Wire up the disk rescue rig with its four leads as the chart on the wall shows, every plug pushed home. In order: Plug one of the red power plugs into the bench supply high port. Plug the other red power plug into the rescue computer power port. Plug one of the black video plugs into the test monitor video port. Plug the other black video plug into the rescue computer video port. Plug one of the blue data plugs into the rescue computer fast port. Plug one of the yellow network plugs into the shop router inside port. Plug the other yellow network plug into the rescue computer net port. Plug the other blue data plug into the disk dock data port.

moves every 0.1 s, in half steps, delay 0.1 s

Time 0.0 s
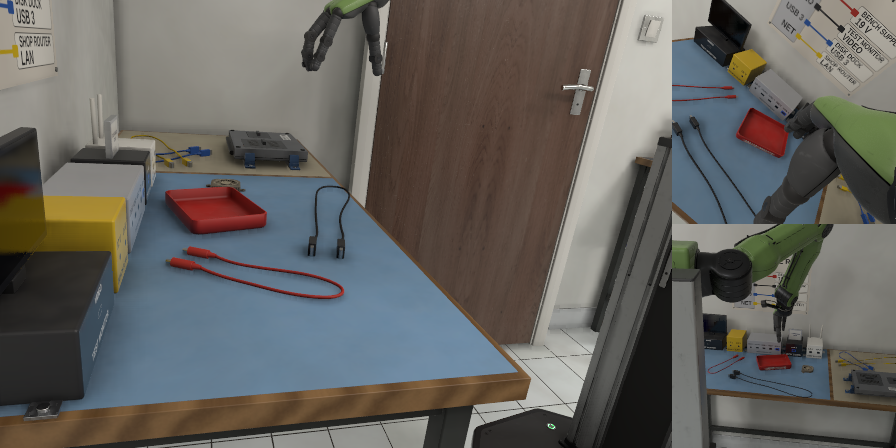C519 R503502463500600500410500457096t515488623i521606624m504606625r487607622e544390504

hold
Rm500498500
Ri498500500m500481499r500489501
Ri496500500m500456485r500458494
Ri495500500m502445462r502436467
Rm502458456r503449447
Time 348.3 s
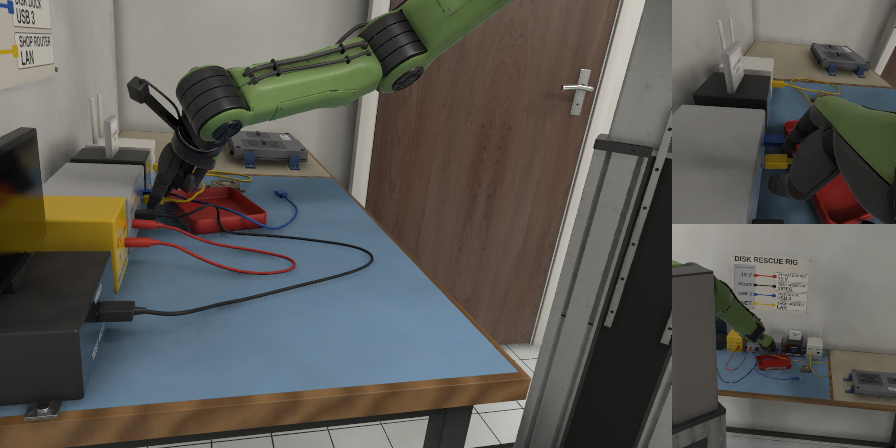C519 R438554428452588506502494600015t515526624i515569626m506543570r490541565e519496441

Rt500504500i500494500
R497498501t500504500i500494500m500500501
Ri501493499
Rt500503500i500498499
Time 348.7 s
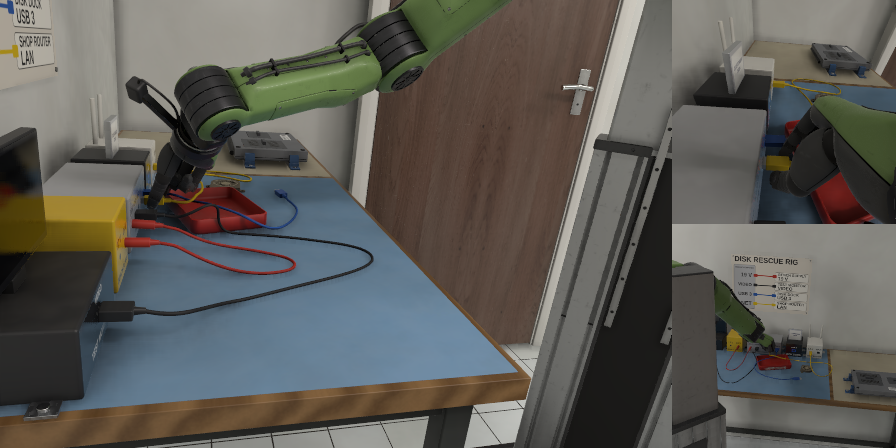C519 R438554428452588506502494600007t515531624i515563626m506544574r490541566e519495440

Rt500504500
hold
Rt500504500
Rt501500500
Rt502517494i503482494m500500498r500500499
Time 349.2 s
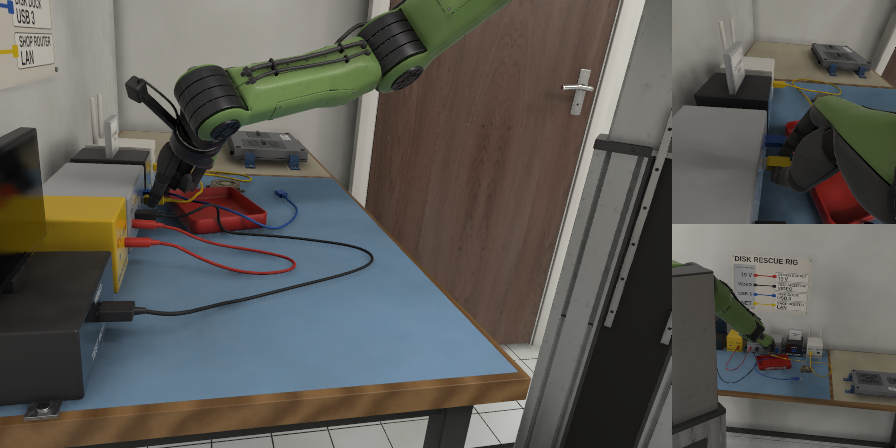C519 R438554428452588506502494600003t515535624i515563625m506544574r490541566e519495440

Rt505533483i507466483m500500497r500500497
R498500499t507543473i510457473m500500497
R497500498m500500497r500500497
R494498499498502499500t507542474i510458473m500500497r500500497
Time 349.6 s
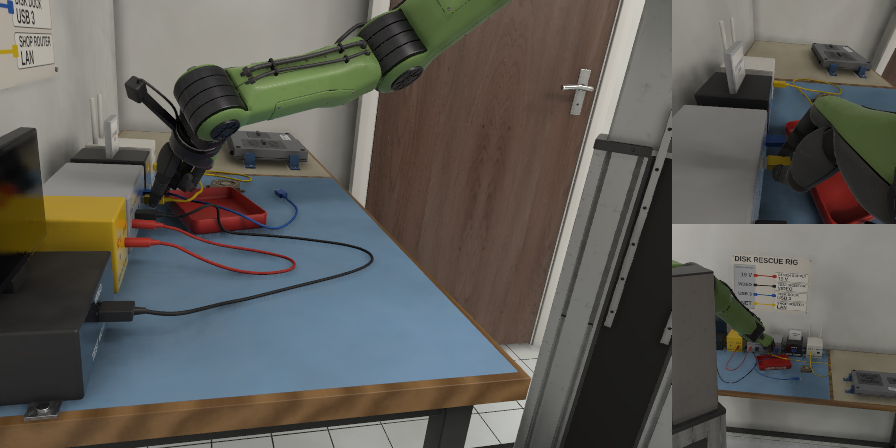C519 R437554428452588506502495600000t514538623i516560625m506544571r490541563e519495440

R492498498498504499500t508540475i510457472m500500497
R490500497497504501500t508539476i510457472m500500497r499500497
R490500494497504501500t509537477i510457473m500500497
R489500496497504501500t509536479i510458474m500500497r500501497
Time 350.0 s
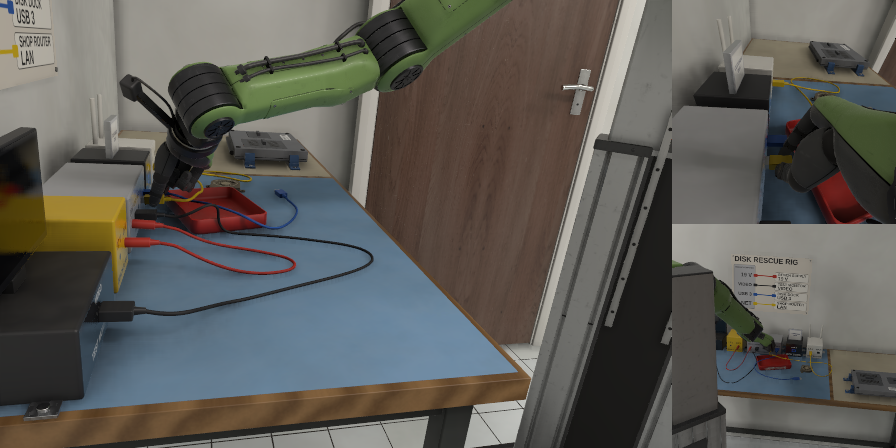C519 R437554428453588506504496600000t512540622i515562625m506544568r490541560e518495438

R487498494498504499500
R487500494497502501500i510457473m500500497r500501498
R488500493497500501500
R487500494
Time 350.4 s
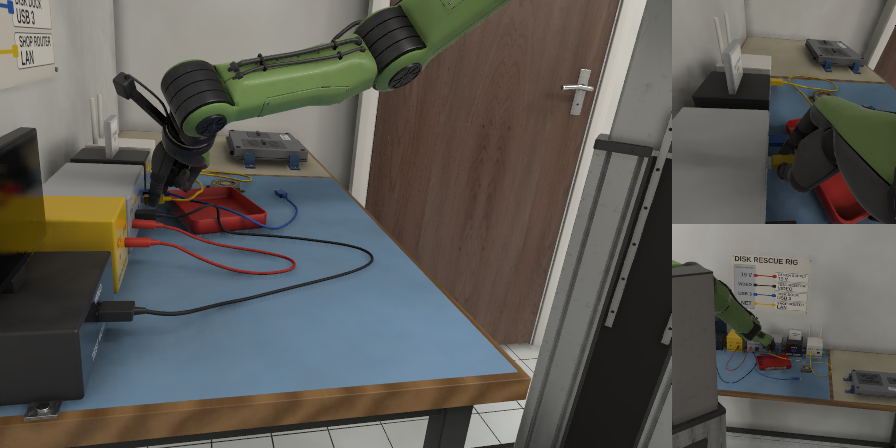C519 R436554427453588506507497600000t510542622i515563625m507544564r490542557e517495436

R487500494t513534480i511455472m500501499r500501499
Rt514534479i511454471
hold
hold
R490500494497500501500
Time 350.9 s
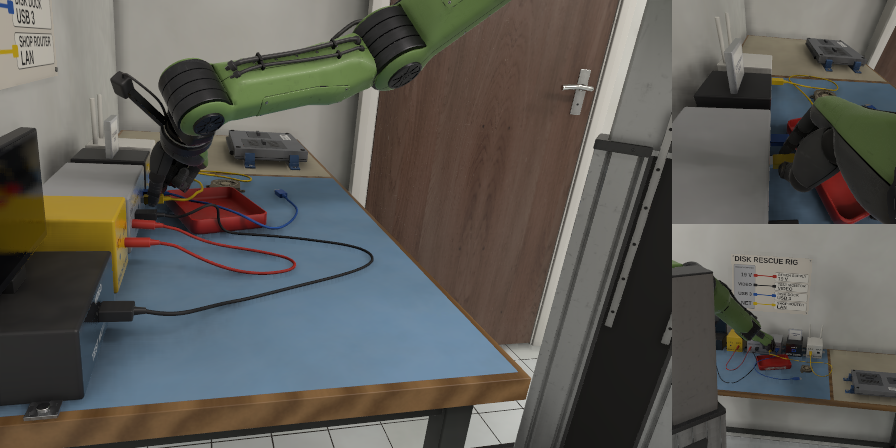C519 R436554427454588506507497600000t509543621i515564625m507545563r490543556e517495435

R489502491497502501500
R487502490496502500500t515533479i512453470
R487502490496502500500
R487500490
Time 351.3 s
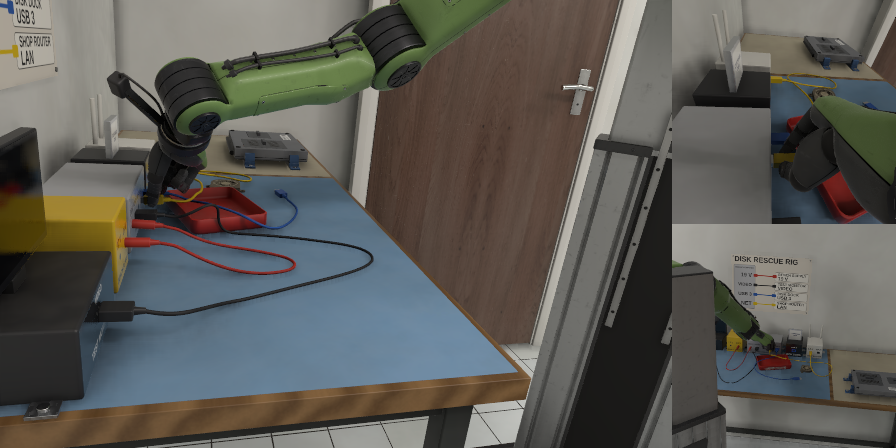C519 R435555427455589506509498600000t510544620i515565625m507545563r490543556e516495434

Rt515531481
hold
R486500492
R485500493
hold
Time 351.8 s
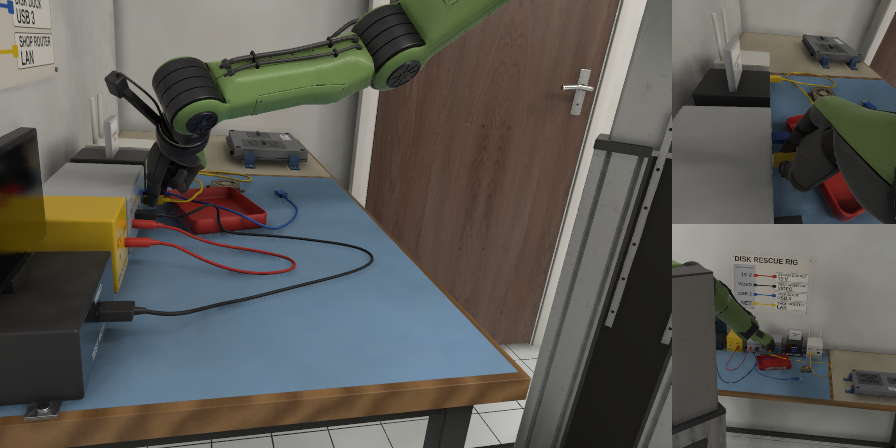C519 R435555426455589506510499599000t511544620i515566625m507545563r490543556e516495433

hold
Rt515531481
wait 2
R489498496499498502500
R489498496499496502500
R488498497499494502500t516531481
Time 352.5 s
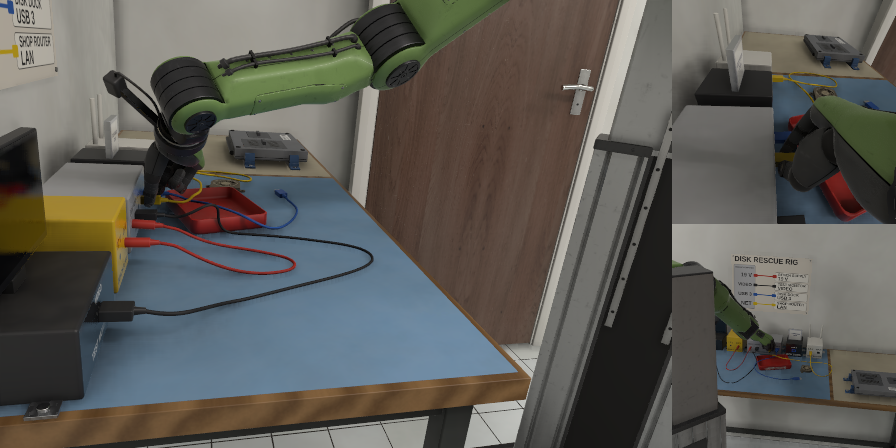C519 R435555426455589506509499600000t511544621i515565625m507545563r490543556e516494433

R486500496499494502500
R486500496499494502500
R486498496499494502500
R486498496499494502500
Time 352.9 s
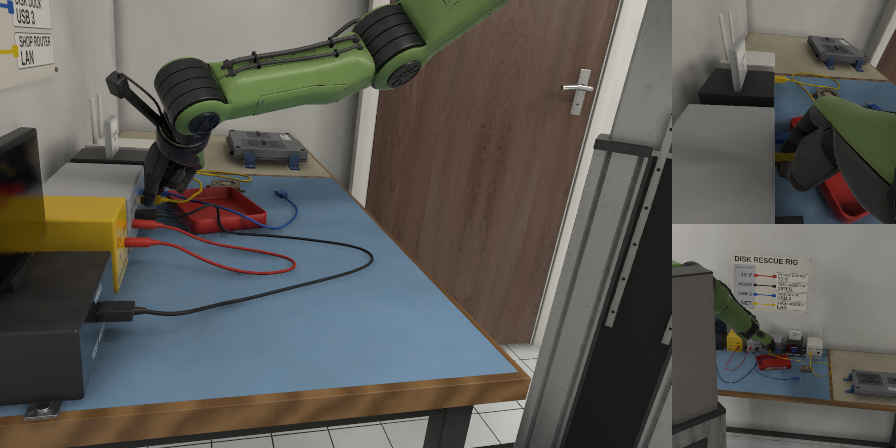C519 R435555426454589505506498600000t511544621i515565625m507545563r490543556e516495434

hold
Rt510535477i510453472
hold
R488498497t508527485i508462482
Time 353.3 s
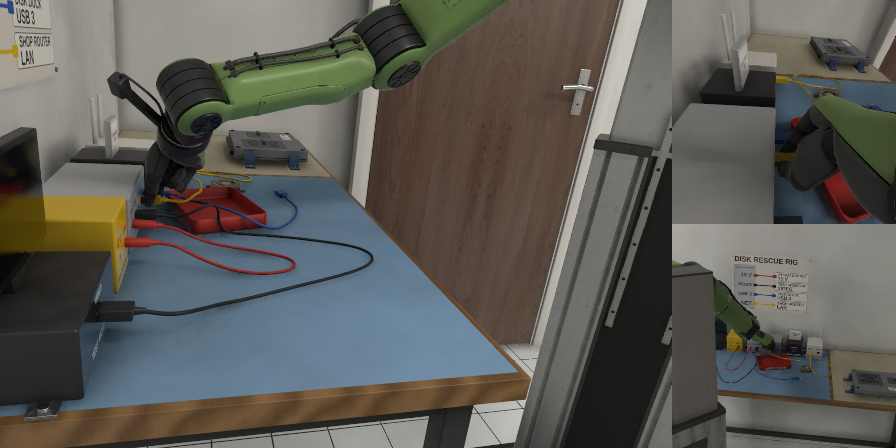C519 R434555426454589504505498600000t509545620i515566625m507545563r490543556e516495434

R497498501501498503500t504509496i502486496
R507498504502496504500t503498501i500501500
R509500505503494502500t502497500i500502500
R509500505t502497500i500503500
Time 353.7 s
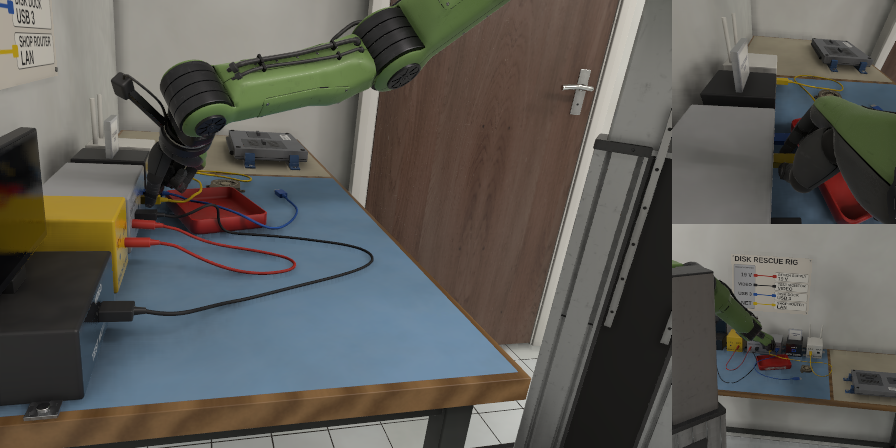C519 R435554427453588504503497600000t510542621i515567625m507545563r490543556e517495436

R507498504502498501500t501497500i500504500
R502498501t502488502i500504500m500499505r500498504
R500500500t503487502i500501500m500499506r500497506
Rt503489502i500498500m500500506r500498508
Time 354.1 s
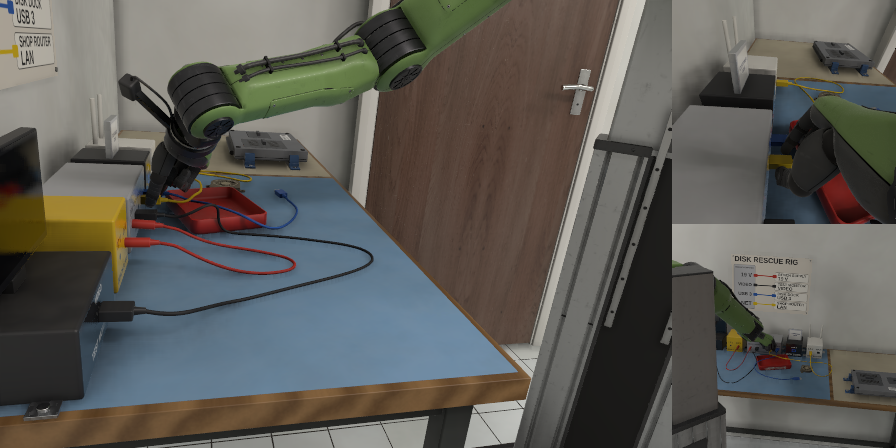C519 R436554427452588504502496600009t512534622i515571625m507544565r490542558e518495438

Ri500497500m500500506
R504490500503500499500t501498501m500500505r500500504
R511480502504500500500m500499504
R512476503506500501500
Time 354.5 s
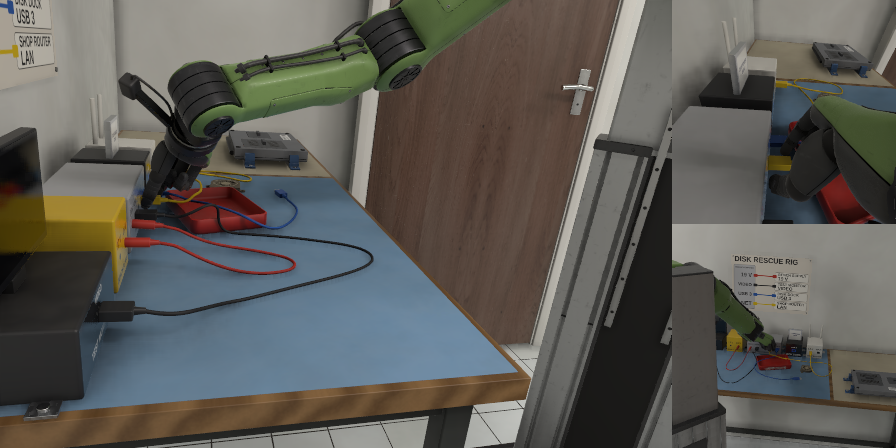C519 R437552427452588506502494600015t515526624i515568625m507544573r490540565e518495440

R515472502505502503500r500500501
R523456505509502505500
R534442506513502506500
R525456506510502503500
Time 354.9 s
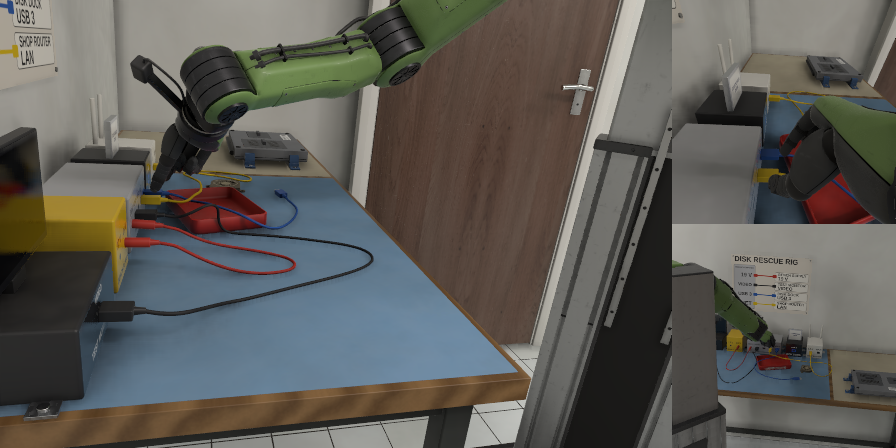C519 R440545428450586511503489599015t515526624i515568625m507543574r490540566e518494443

hold
R500498500
hold
hold
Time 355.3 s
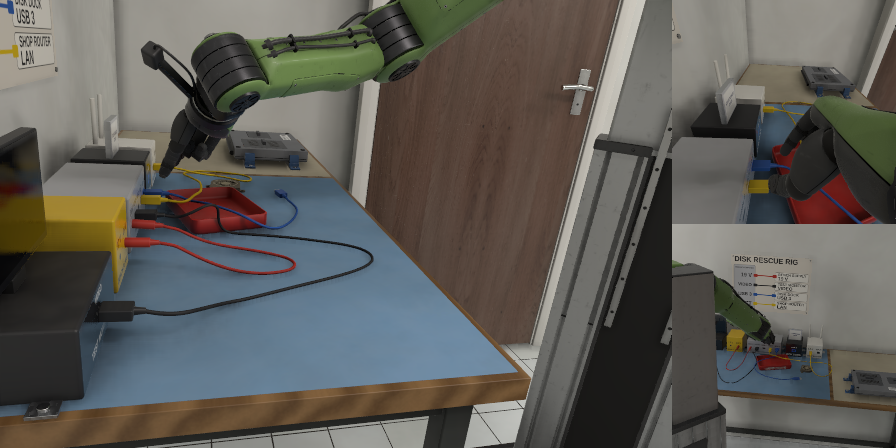C519 R442542429449585514504486599015t515526624i515568625m507543574r490540566e518492446

R502498501500500500500t500496501i499505501
Rt500485502i499517502
R500500500t500472501i500528500
Rt501468498i501530498
